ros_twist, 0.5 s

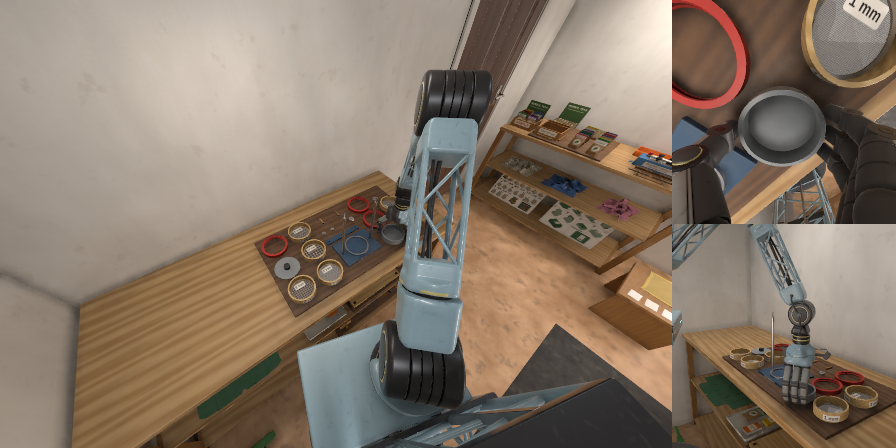R 599 -292 47, 0 0 -100, -57 -83 0, 109, tips 0 -70 176, 30 59 178, 0 62 178, -30 59 178. Head -17 48. Camera 15 180 884, 64 -20 -74, -29 -96 0

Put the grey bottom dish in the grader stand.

twist: {linear: {x: 0.000, y: 0.000, z: 0.010}, angular: {x: 0.00, y: 0.00, z: 0.02}}
gripper: {position: 0.091}
thumb: {thumb_x: 0.000, thumb_y: 0.031, thumb_z: 0.001}
index: {index_x: 0.000, index_y: -0.023, index_z: 0.000}
middle: {middle_x: 0.000, middle_y: -0.022, middle_z: 0.000}
ring: {ring_x: 0.000, ring_y: -0.023, ring_z: 0.000}
head: {pan: 0.00, tilt: 0.00}
